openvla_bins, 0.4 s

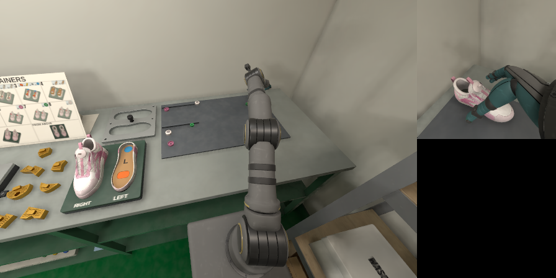R 261 -272 825, -13 2 99, 98 -15 14, 81, tips 13 -9 104, 18 87 105, 3 88 105. Base. Head -12 48. Camera 1390, 0 -67 -74

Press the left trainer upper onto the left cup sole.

149 145 158 129 128 128 255 128 128 128 128 128 128 128 128 128 128 128 128 128 128
